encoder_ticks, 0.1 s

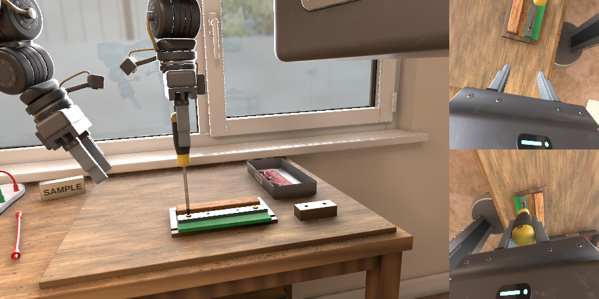R joints 100 -14 -110 75 -71 14 109, 499 76 937, 1 0 -100, 94 -33 1, 33. L joints 86 36 -103 79 -63 26 26, 553 216 890, -17 -45 -88, -94 35 0, 56. Torso joints 751. Camera -41 326 1048, 82 -52 -23, -54 -84 -5
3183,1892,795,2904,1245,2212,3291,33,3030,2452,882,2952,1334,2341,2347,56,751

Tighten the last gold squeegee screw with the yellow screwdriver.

3177,1891,794,2895,1243,2212,3304,1,3030,2451,881,2949,1333,2343,2345,56,751
